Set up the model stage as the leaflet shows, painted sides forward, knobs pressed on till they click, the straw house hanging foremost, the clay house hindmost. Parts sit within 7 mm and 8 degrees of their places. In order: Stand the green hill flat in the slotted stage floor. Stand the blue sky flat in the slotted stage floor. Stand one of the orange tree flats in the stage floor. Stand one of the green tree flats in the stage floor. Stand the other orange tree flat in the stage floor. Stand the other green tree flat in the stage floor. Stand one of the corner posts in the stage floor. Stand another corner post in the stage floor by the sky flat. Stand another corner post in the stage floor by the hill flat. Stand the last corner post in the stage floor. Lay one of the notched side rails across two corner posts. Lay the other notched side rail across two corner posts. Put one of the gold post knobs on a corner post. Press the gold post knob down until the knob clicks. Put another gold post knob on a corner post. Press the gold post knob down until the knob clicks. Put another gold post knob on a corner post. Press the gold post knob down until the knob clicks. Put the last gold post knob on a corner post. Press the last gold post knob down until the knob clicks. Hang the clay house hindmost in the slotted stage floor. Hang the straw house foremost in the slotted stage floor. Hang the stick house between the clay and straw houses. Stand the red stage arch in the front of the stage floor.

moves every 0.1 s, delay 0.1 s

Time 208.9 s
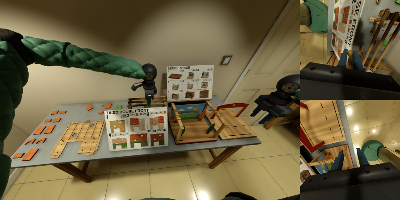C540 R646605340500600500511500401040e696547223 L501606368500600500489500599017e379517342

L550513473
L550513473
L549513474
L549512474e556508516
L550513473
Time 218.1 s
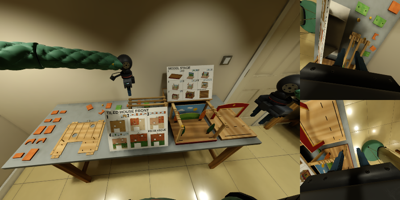C540 R646605340500600500511500401040e696547223 L462602393500600500477500597030e358519328

L455524524500498500500
L457528523500498500500e490519496
L457530522500498500500e492518497
L458531522501498500500e494517498
L458531522501498500500
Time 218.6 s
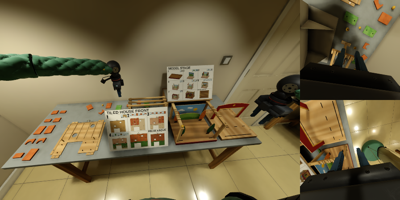C540 R646605339500600500511500401040e697547223 L439616405500600499474501597030e349527323

L458530522501498500500
L457530523500498500500
L458531522500498500500
L458530522501498500500
L458530521501498501500e503519505
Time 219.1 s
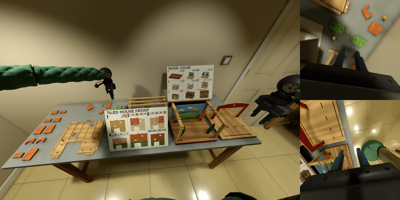C540 R647604339500600500511500401040e697547222 L418632417501600499471501596030e346537321

L458531522e505517506
L459531523501498500500
L458531523
L457531522501498500500
L458530522500498500500
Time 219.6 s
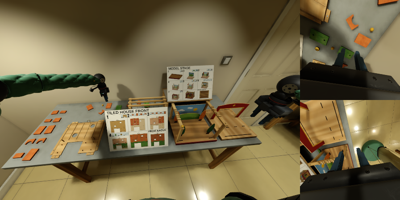C540 R647605339500600500511500401040e697547222 L397649429500600500468500595030e346547321

L458531523500498500500
L460529522501498500500
L463527520
L469521516501499501500
L483512509501499501500
